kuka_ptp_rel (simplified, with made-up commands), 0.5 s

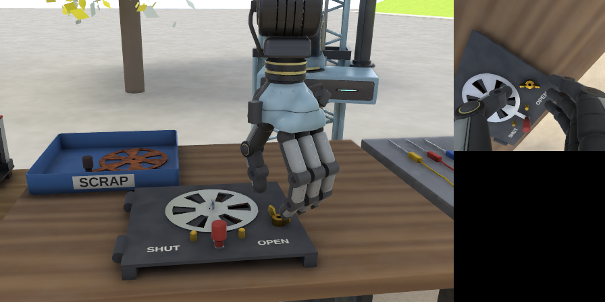R joints 8 45 13 80 -11 56 -41, 845 9 85, 0 0 -100, 66 75 0, 69, tips 0 -47 176, 30 44 178, 0 45 178, -30 44 178. Torso joints 474. Base. Camera 1480 49 372, -93 -18 -33, -20 98 0

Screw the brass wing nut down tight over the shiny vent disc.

PTP_REL {A1 -0.16, A2 1.25, A3 -0.26, A4 0.36, A5 -0.24, A6 -1.59, A7 0.18}
GRIP(46.4)
SET_thumb({thumb_x 0.0, thumb_y 13.0, thumb_z 0.0})
SET_index({index_x 0.0, index_y -11.6, index_z -0.2})
SET_middle({middle_x 0.0, middle_y -12.4, middle_z 0.1})
SET_ring({ring_x 0.0, ring_y -12.1, ring_z 0.2})
